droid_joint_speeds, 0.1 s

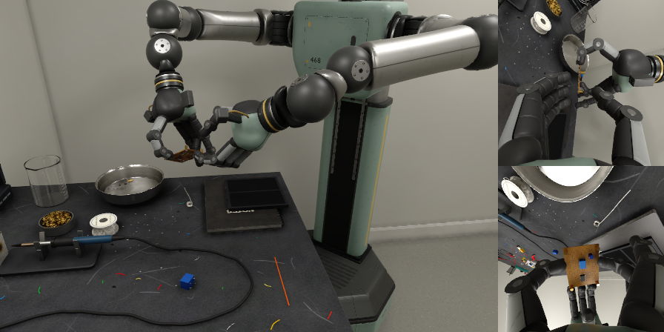R joints 95 24 -86 68 -65 8 -46, 727 -43 110, 30 44 -84, -94 2 -33, 43, tips 0 -30 129, 23 79 144, 0 31 131, -23 78 145. L joints 98 34 -104 72 -25 41 -137, 712 25 157, 15 -85 -50, -45 -51 74, 32, tips 0 26 145, 23 -24 147, 0 -24 147, -23 -24 147. Torso joints 655. Camera 1200 501 433, -72 -55 -43, -61 79 0

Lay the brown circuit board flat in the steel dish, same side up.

[0.00, 0.00, 0.00, 0.00, 0.00, 0.00, 0.00, 0.78, 0.000, 0.000, 0.000, 0.000, 0.000, 0.000, 0.000, 0.000, 0.000, 0.000, 0.000, 0.000, 0.00, 0.00, 0.00, 0.00, 0.00, 0.00, 0.00, 0.74, 0.000, 0.000, 0.000, 0.000, 0.000, 0.000, 0.000, 0.000, 0.000, 0.000, 0.000, 0.000, 0.000]
